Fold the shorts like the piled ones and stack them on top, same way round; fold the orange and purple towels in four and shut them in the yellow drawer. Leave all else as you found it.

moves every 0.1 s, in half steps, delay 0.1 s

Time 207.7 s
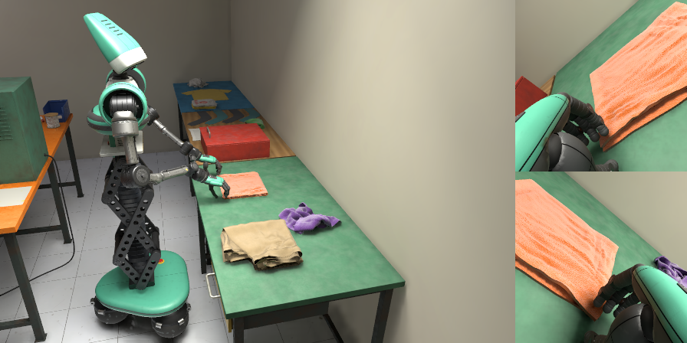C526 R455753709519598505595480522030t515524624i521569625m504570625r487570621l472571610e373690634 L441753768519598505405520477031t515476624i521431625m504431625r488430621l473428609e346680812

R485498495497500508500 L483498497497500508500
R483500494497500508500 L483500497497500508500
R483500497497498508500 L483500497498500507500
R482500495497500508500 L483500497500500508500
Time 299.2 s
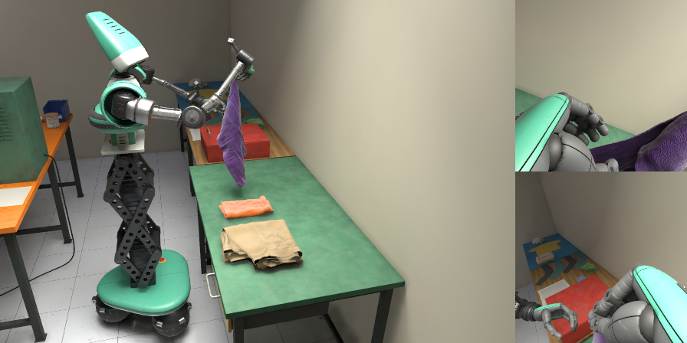C526 R476601729446566552559486579000t514542624i521549625m502548626r487547622l472549610e434633659 L451660775532520407406500467030t515475624i521431625m504431625r487430622l473428609e339628844

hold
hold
L508518503
L517540506503502500500
L527560511503504500500
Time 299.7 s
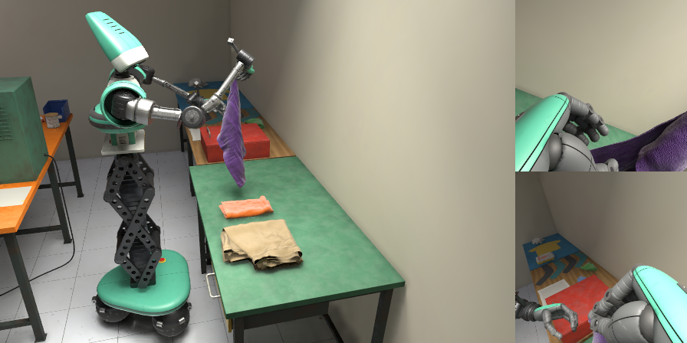C526 R475601729446566552559486579000t514542624i521549625m502548626r487547622l472549610e434633659 L452663776532520407405500467030t515475624i521431625m504431625r487430622l473428609e341630843

L532572514504504502500
L532578514504504502500
L532576514504504502500
L532576514504504502500
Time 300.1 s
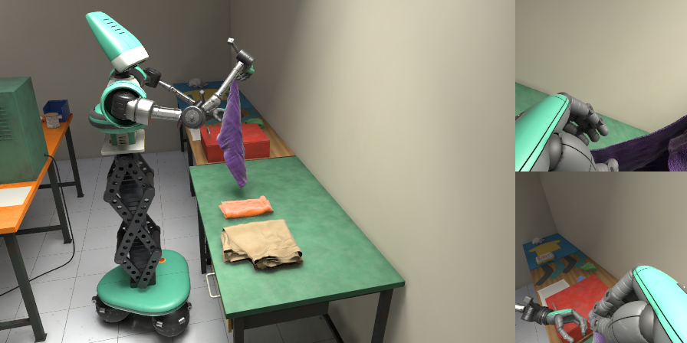C526 R476601729446566552559486579000t514542624i521549625m502548626r487547622l472549610e434633659 L459679778528522407404500471030t515475624i521431625m504431625r487430622l473428609e352634841

L532578514504504502500
L532576514504504502500
L532578514504504502500
L532576514506502500500
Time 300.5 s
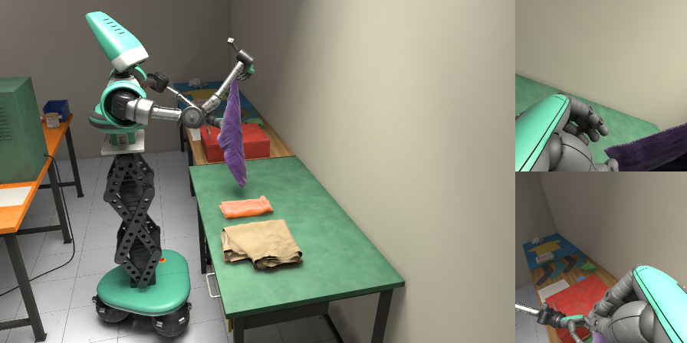C526 R476601729446566552559486579000t514542624i521549625m502548626r487547622l472549610e434633659 L466695781525525406403500475030t515475624i521431625m504431625r487430622l473428609e364641836

L531574512504502502500
L524558511504502502500
L517540506
L510520505
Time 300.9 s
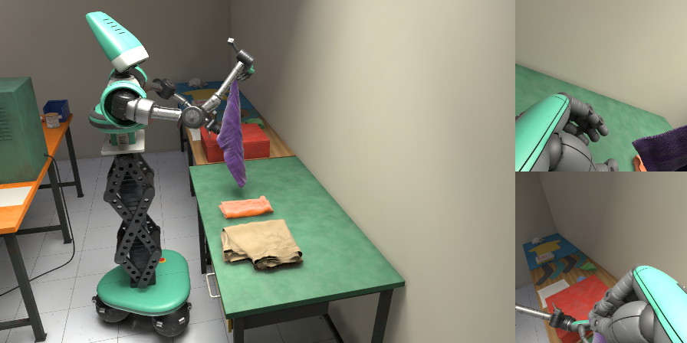C526 R476601729446566552559486579000t514542624i521549625m502548626r487547622l472549610e434633659 L472710784522528407403500477030t515475624i521431625m504431625r487430622l473428609e372648829

hold
hold
hold
hold
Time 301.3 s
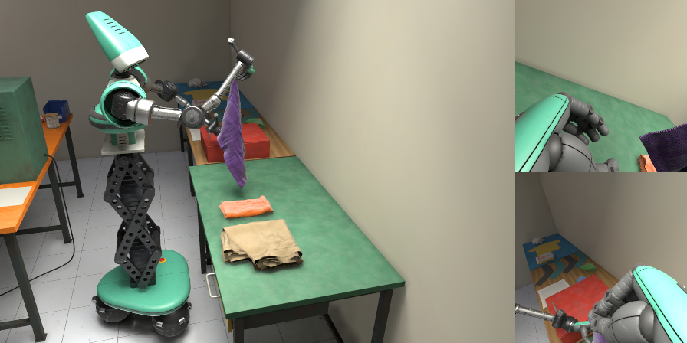C526 R476601729446566552559486579000t514542624i521549625m502548626r487547622l472549610e434633659 L473711784523528407403500477030t515475624i521431625m504431625r487430622l473428609e373648828

hold
hold
L500498500
hold
hold
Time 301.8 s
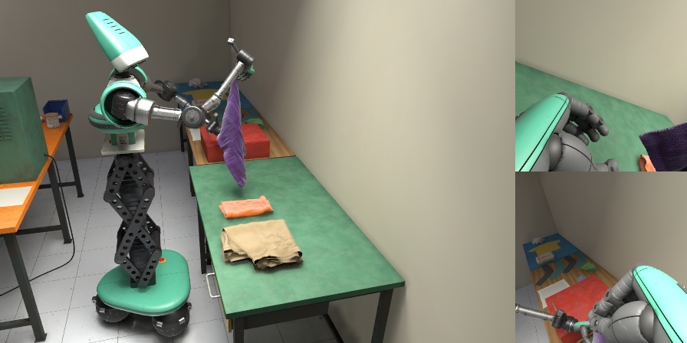C526 R476601729446566552559486579000t514542624i521549625m502548626r487547622l472549610e434633659 L473711784523528407403500476030t515475624i521431625m504431625r487430622l473428609e373648828

hold
hold
hold
hold
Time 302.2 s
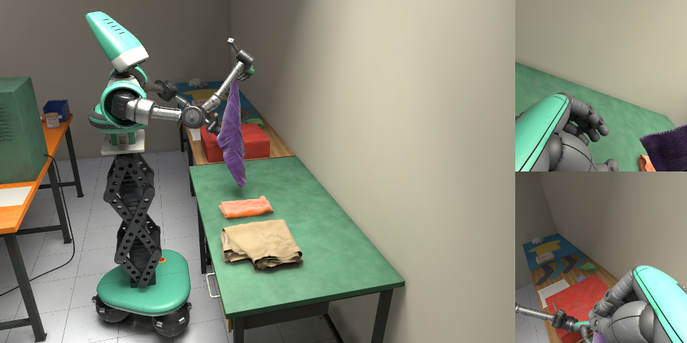C526 R476601729446566552559486579000t514542624i521549625m502548626r487547622l472549610e434633659 L473711784523528407403500476030t515475624i521431625m504431625r487430622l473428609e373648828

hold
hold
hold
L510492490503506500500t500502500i500498500m500498500r500498500l500499500
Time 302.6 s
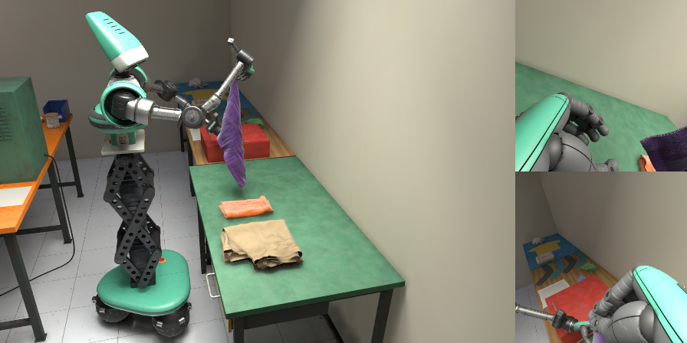C526 R476601729446566552559486579000t514542624i521549625m502548626r487547622l472549610e434633659 L473711784523528407403500476030t515475624i521431625m504431625r487430622l473428609e373648828

L521484478507510502500t500504500i500496500m500496500r500497500l500497500
L529480467510514502500r500497500
L532482461511516500500
L531484457511516500500
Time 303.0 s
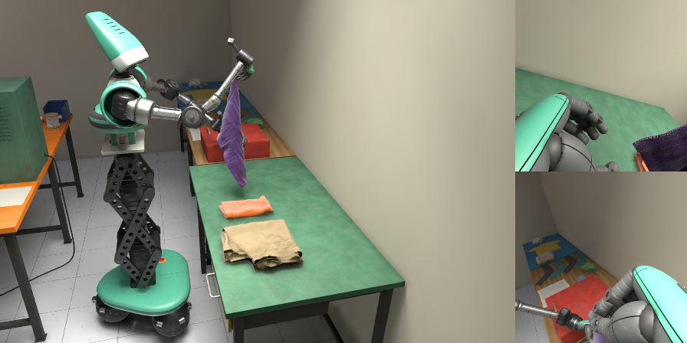C526 R476601729446566552559486579000t514542624i521549625m502548626r487547622l472549610e434633659 L478708778513534407401501486037t515479624i521427625m504427625r487427622l473425609e380645825

L527488458511516500500
L524492458513518502500
L521496458511516503500e544484462
L517500457507510502500
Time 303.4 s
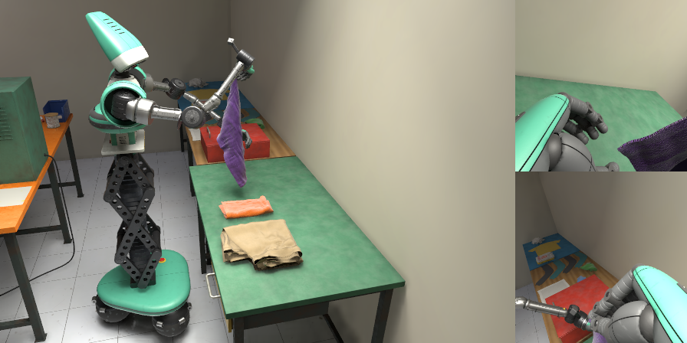C526 R476601729446566552559486579000t514542624i521549625m502548626r487547622l472549610e434633659 L483707769501542409400500499037t515479624i521427625m504427625r487427622l473425609e389642817

L511506456504506499500
L503516456
L499522458
L494520464
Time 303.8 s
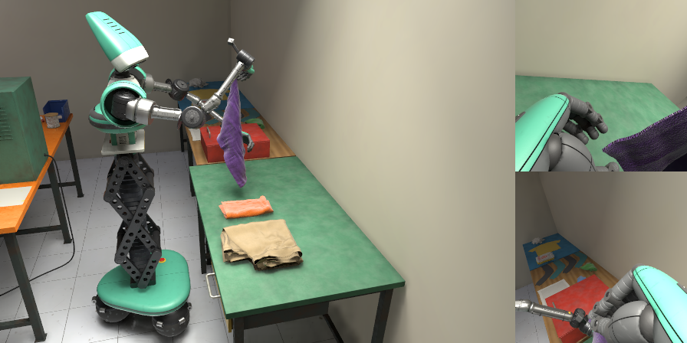C526 R476601729446566552559486579000t514542624i521549625m502548626r487547622l472549610e434633659 L484710759499544410400500501037t515479624i521427625m504427625r487427622l473425609e392644813

L495516474
L496508487
L499502496
hold
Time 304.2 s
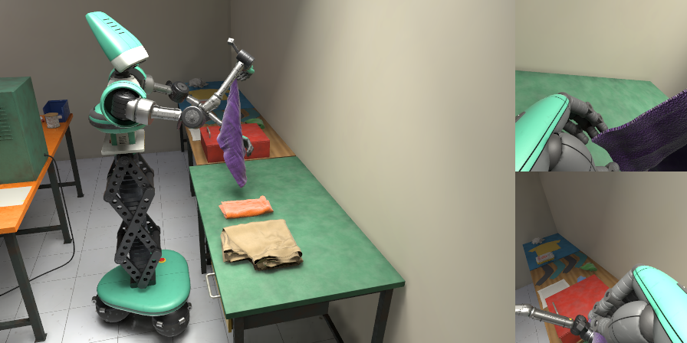C526 R476601729446566552559486579000t514542624i521549625m502548626r487547622l472549610e434633659 L483712756499544410400501501037t515479624i521427625m504427625r487427622l473425609e392645812

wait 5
Lt500496500i500503500m500503500r500503500l500503500
Lt500495500i500504500m500504500r500505500l500505500
L499500499t500495500i500504500m500504500r500505500l500505500
Lt500496500i500504500m500504500r500505500l500505500
Lt500497500i500504500m500504500r500505500l500505500
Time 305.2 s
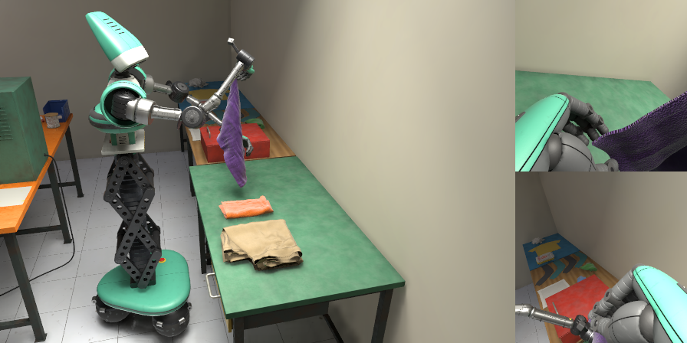C526 R476601729446566552559486579000t514542624i521549625m502548626r487547622l472549610e434633659 L483712756499544410400501501029t515474624i521431625m504431625r487432622l472430609e392646812

Lt500497500i500504500m500504500r500505500l500505500
Lt500497500i500505500m500504500r500505500l500505500
Lt500496500i500505500m500504500r500505500l500505500
Li500505500m500504500r500505500l500505500
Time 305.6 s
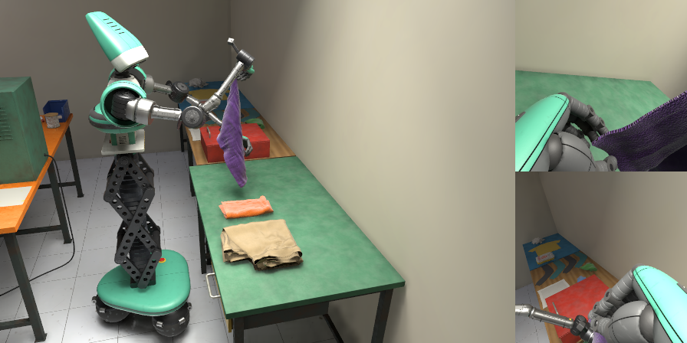C526 R476601729446566552559486579000t514542624i521549625m502548626r487547622l472549610e434633659 L483712756499544410400501501020t515471624i521436625m504436625r487438622l472436609e392646812

Lt500496500i500505500m500504500r500505500l500505500
Lt500496500i500505500m500504500r500505500l500505500
Lt500496500i500505500m500504500r500505500l500505500
Lt499496500i500505500m500504500r500505500l500505500
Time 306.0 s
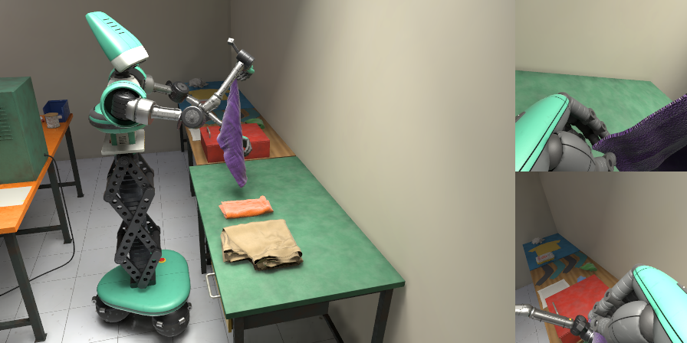C526 R476601729446566552559486579000t514542624i521549625m502548626r487547622l472549610e434633659 L483712756499544410400501501009t516466624i521443625m504441625r487445622l472443609e392646812

Lt499496500i500505500m500504500r500504500l500504500
Lt500496500i500505500m500504500r500506500l501505500
Lt500495500i500506499m500505500r500506500l501505500
Lt500494500i500507499m500505500
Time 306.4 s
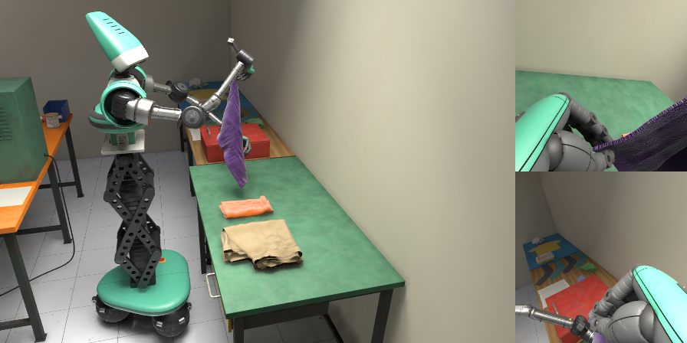C526 R476601729446566552559486579000t514542624i521549625m502548626r487547622l472549610e434633659 L483712756499544410400501501003t515464625i521447626m504446625r487451622l472449609e392646812

Lt500493499m500505500
Lt500497499m500506500l500501500
Lt500493498m500501499
Lt502478493i499511496m500504497
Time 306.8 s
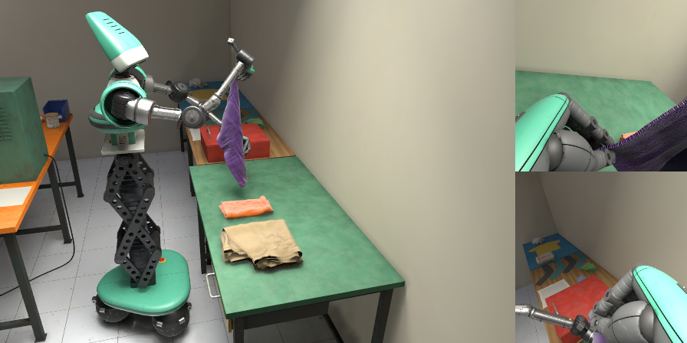C526 R476601729446566552559486579000t514542624i521549625m502548626r487547622l472549610e434633659 L483712756499544410400501501001t515465626i521449626m504450626r487453622l473451609e392646812

Lt504464485i498518492m501507495
Lt505457478i497523489m501510494
Li497523489
hold
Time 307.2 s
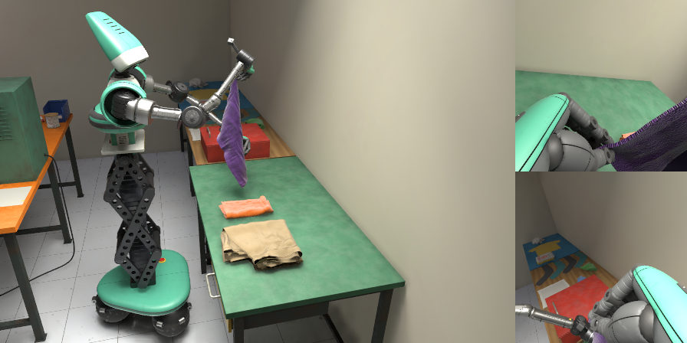C526 R476601729446566552559486579000t514542624i521549625m502548626r487547622l472549610e434633659 L483712756499544410400501501000t515462625i521448626m504450625r487453622l473451609e392646812

hold
hold
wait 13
B501499500
B506493500
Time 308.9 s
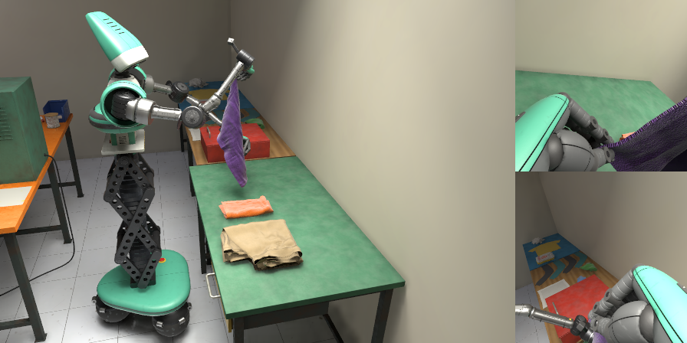C526 R476601729446567552559486579000t514542624i521549625m502548626r487547622l472549610e435633659 L483712756499544410400501501000t515462625i521448626m504450625r487453622l473451609e392646812

B513483500
B521472499
B527465499
B531461499
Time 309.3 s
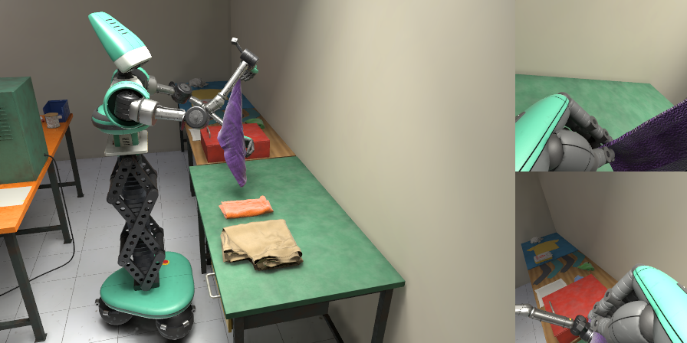C526 R485601721446567552559486579000t514542624i521549625m502548626r487547622l472549610e445633650 L493712748499543410400501501000t515462625i521448626m504450625r487453622l473451609e402646803

B530462499
B526466499
L494496505 B520474500
B512485500
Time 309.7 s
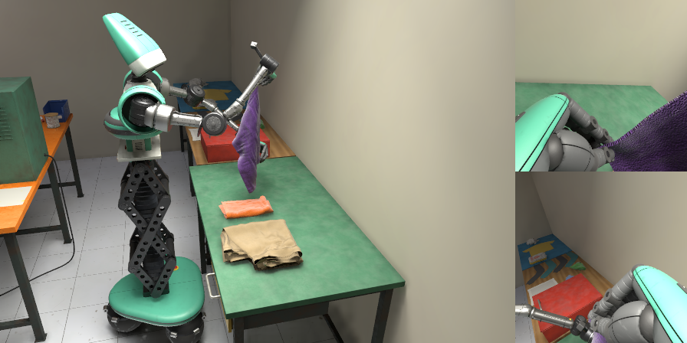C526 R502602707446566552560486579000t514542624i521549625m502548626r487547622l472549610e459633638 L510713735499544410400500502000t515462625i521448626m504450625r487453622l473451609e417646792

hold
hold
hold
hold
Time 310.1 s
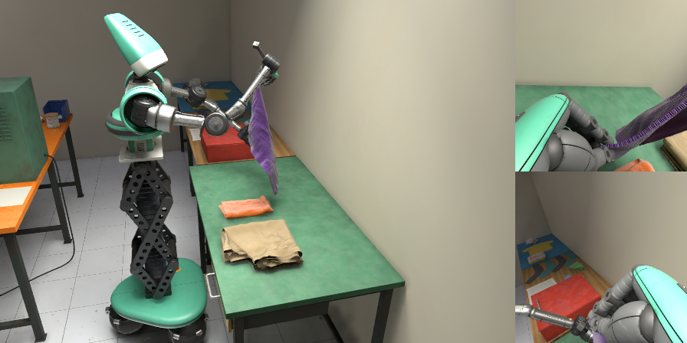C526 R501601708446567552559486579000t514542624i521549625m502548626r487547622l472549610e460633638 L509712735499544410400501502000t515462625i521448626m504450625r487453622l473451609e419646791

hold
hold
hold
hold
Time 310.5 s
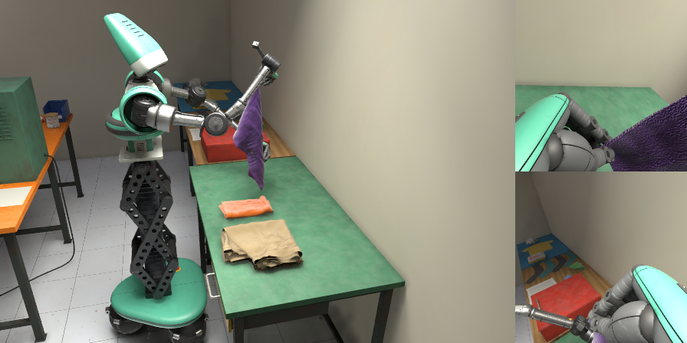C526 R502601707446566552560486579000t514542624i521549625m502548626r487547622l472549610e460633638 L510712734499544410400500502000t515462625i521448626m504450625r487453622l473451609e419646791

hold
hold
hold
hold
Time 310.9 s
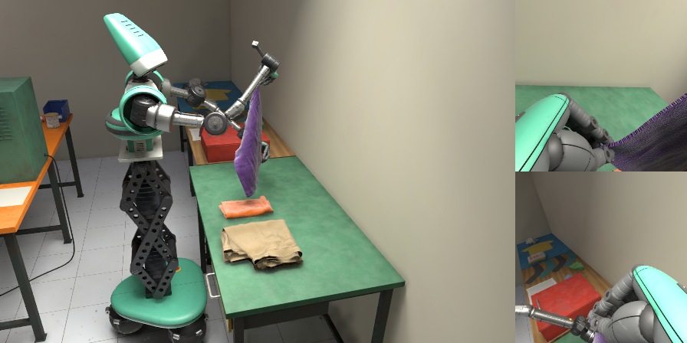C526 R502601708446566552559486579000t514542624i521549625m502548626r487547622l472549610e460633638 L510712735499544410400501502000t515462625i521448626m504450625r487453622l473451609e419646791

hold
hold
R481498509500498497500 L505492511506502495500
R464498517500496494500 L515482525513504491500
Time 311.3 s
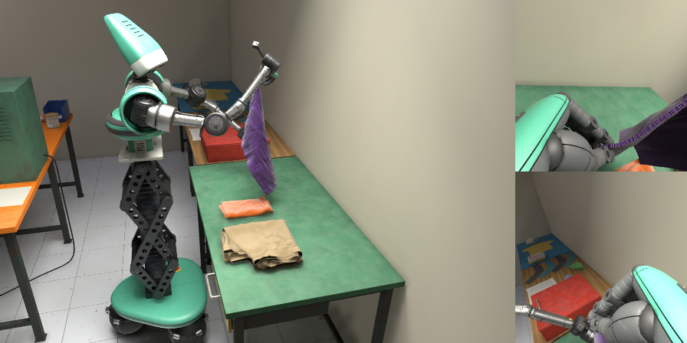C526 R501601708447567552559485579000t514542624i521549625m502548626r487547622l472549610e460634638 L510712735499545411400502502000t515462625i521448626m504450625r487453622l473451609e419645791

R450500525500494492500 L523472536520504486500
R441502531500492489500 L524468540523506484500
R437504532500490489500 L524466543525506482500
R437506535500490489500 L524464543525506482500
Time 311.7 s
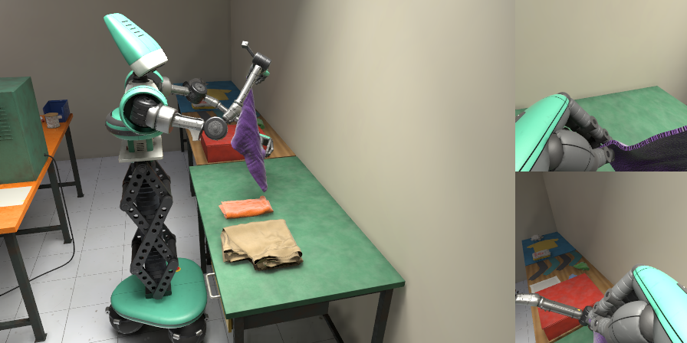C526 R489602714449571549553481582000t514542624i521549625m502548626r487547622l472549610e459639638 L516706744502559419401512507000t515462625i521448626m504450625r487453622l473451609e420639792

R437506535499490490500 L524462543525506482500
R439506535499490490500 L524462543526506484500
R441506536500490489500 L523460542526506484500
R441508536500490489500 L523458542526506481500
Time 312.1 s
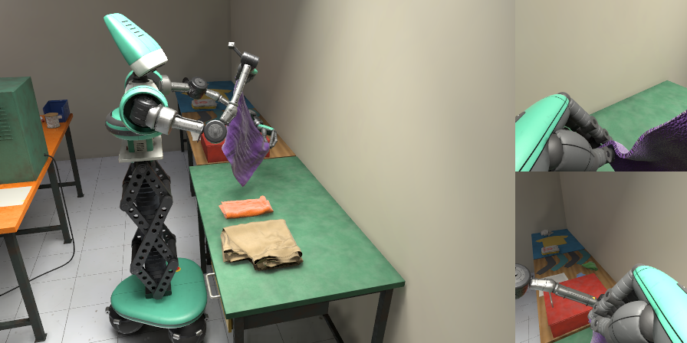C526 R476603721452575546546477586000t514542624i521549625m502548626r487547622l472549610e458643641 L521698753506573431404523515000t515462625i521448626m504450625r487453622l473451609e421633793

R441510536500490489500 L520458542526506481500
R441512536500492489500 L519456540525506482500
R441516539500492489500 L519452540525506482500
R442518541500490486500 L519450540526506481500
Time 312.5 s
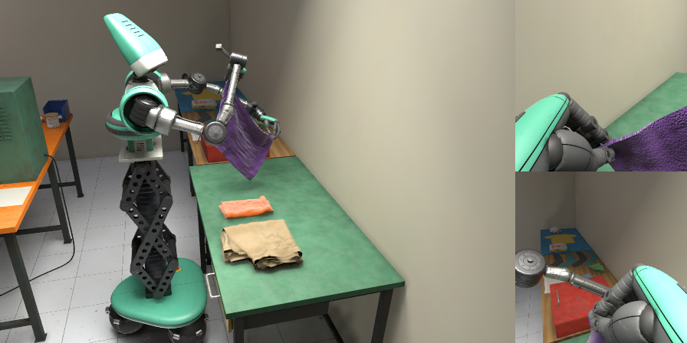C526 R463607729456579543538473589000t514542624i521549625m502548626r487547622l472549610e457646645 L526690763515583446408532524000t516462625i521448626m504450625r487453622l473451609e420627795

R445518541500490486500e500500503 L514450539526506481500
R445518541500490489500e503494497 L513452537527506482500
R446520539500490489500e500500506 L512450539527506482500
R448520541500490489500e501496507 L512448536526508481500
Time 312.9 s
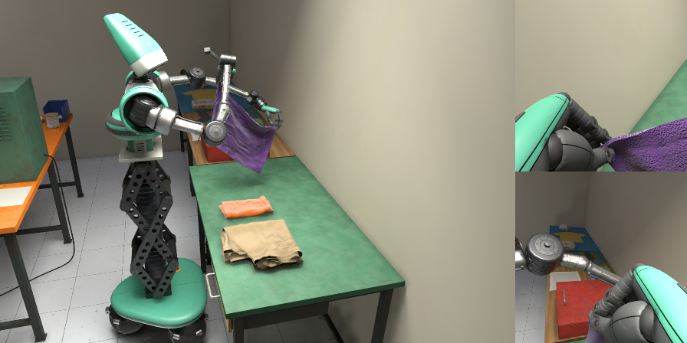C526 R452611738461583539528470591000t514542624i521549625m502548626r487547622l472549610e457646646 L529679772524589462415538535000t516462625i521448626m504450625r487453622l473451609e419620797

R449522542500490489500e503488503 L510446537526508481500
R449524542500490489500e503492509 L509446538526506481500
R451526544502492487500e504486507 L507444537526506481500
R452528545502492487500e505482509 L506444536526506484500
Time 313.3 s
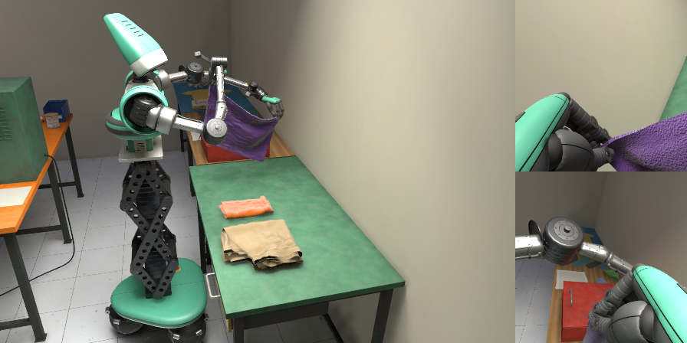C526 R441617748466586537519468593000t514543624i521549625m502548626r487547622l472549610e458644648 L532668781536591479423542548000t516462625i521448626m504450625r487453622l473451609e416614799

R458526545500490489500e507474507 L503440533527506482500
R459528547500490489500e508464509 L500442533526506481500
R462528547502492487500e507466510 L498442532526506481500
R463530546502492487500e501482524 L495442532526508481500
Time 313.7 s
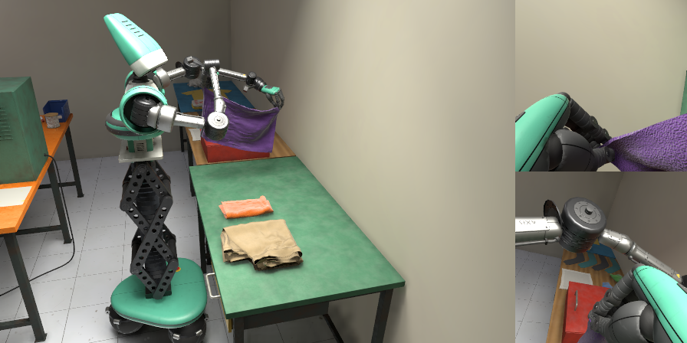C526 R432623758471589535510466594000t514543624i521549625m502548626r487547622l472549610e459637650 L532655789547588495430541559000t516462625i521448626m504450625r487453622l473451609e412608801

R465530547500490489500 L495440532526508481500
R466532548500490489500 L495440532526506484500
R469534549500492486500 L493440531526506484500
R469532546502492487500 L491442528525506482500
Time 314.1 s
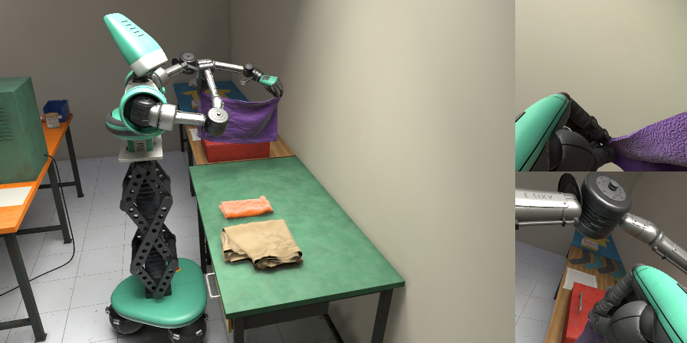C526 R425630768477592533500466594000t514543624i521549625m502548626r487547622l472549610e458636658 L532642796559581509439537570000t516462625i521448626m504450625r487453622l473451609e408602804

R476526536502494490500 L491452522519504485500
R485518525500496494500 L492466515513504491500
R493508512500498497500 L498484507509502495500
L501494501
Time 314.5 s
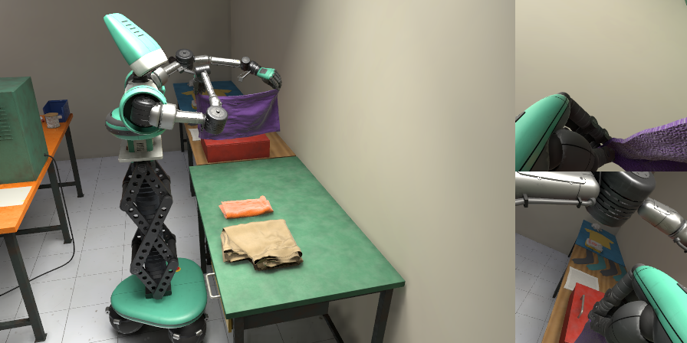C526 R422635774480593532495466594000t514543624i521549625m502548626r487547622l472549610e457637664 L530635800565574515444534576000t516462625i521448626m504450625r487453622l473451609e404600806

hold
hold
hold
hold
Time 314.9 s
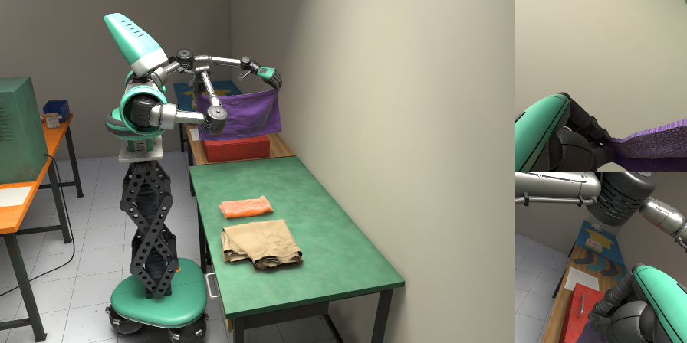C526 R422635774481592533495466594000t514543624i521549625m502548626r487547622l472549610e457637663 L531635800565574516444534576000t516462625i521448626m504450625r487453622l473451609e404600806

hold
L499500499
hold
hold
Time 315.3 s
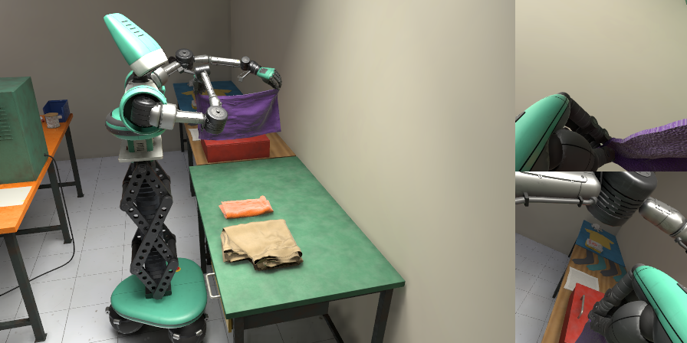C526 R422635774480592533495466594000t514543624i521549625m502548626r487547622l472549610e457637663 L530635800565574516444534576000t516462625i521448626m504450625r487453622l473451609e404600806

hold
hold
hold
hold
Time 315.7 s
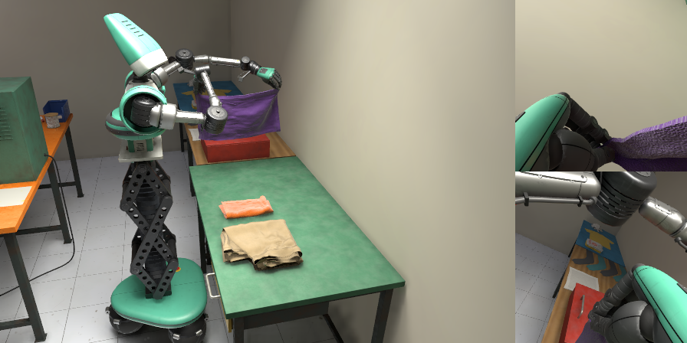C526 R422635774480592533495466594000t514543624i521549625m502548626r487547622l472549610e457637663 L530635800565574516444534576000t516462625i521448626m504450625r487453622l473451609e404600806

hold
hold
hold
hold
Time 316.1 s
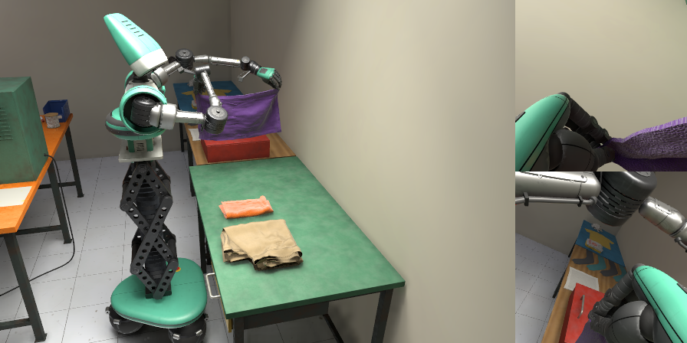C526 R422635774481592533495466594000t514543624i521549625m502548626r487547622l472549610e457637663 L530635800565574516444534576000t516462625i521448626m504450625r487453622l473451609e404600806

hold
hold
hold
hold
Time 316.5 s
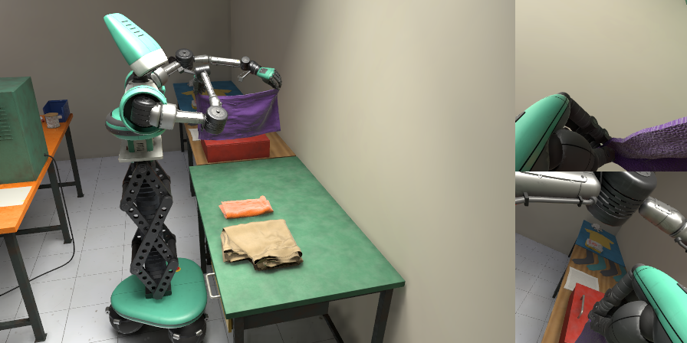C526 R422635774481592533495466594000t514543624i521549625m502548626r487547622l472549610e457637663 L530635800565574516444534576000t516462625i521448626m504450625r487453622l473451609e404600806

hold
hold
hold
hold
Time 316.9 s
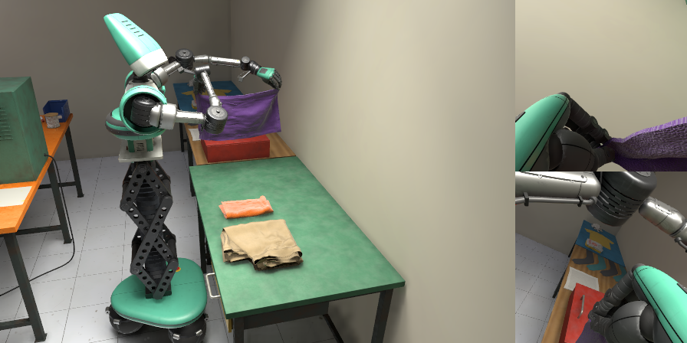C526 R422635774480592533495466594000t514543624i521549625m502548626r487547622l472549610e457637663 L530635800565574516444534576000t516462625i521448626m504450625r487453622l473451609e404600806

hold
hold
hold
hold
